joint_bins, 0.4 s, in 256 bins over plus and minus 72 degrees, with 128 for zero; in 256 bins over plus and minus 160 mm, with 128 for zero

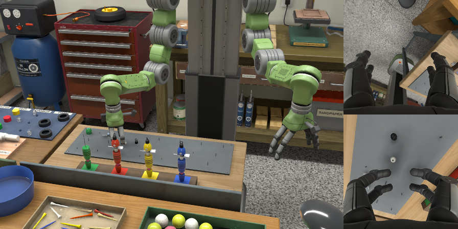R joints 19 1 13 94 128 137 82, 441 -319 36, 0 0 -100, 88 47 0, 36, tips 18 -26 131, 18 26 131, -18 26 130, -18 -26 130. L joints 20 5 63 40 127 138 -130, 538 365 162, 0 0 -100, 53 -85 -1, 126, tips 18 74 147, 18 -74 147, -18 -74 147, -18 74 147. Torso joints 825. Base. Camera 1589 222 871, -84 -22 -50, -24 97 -2

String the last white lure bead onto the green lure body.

129 123 125 132 133 120 137 73 128 128 128 128 128 128 128 128 128 128 128 128 128 128 128 128 128 128 128 255 128 128 128 128 128 128 128 128 128 128 128 128 128 128 128 128
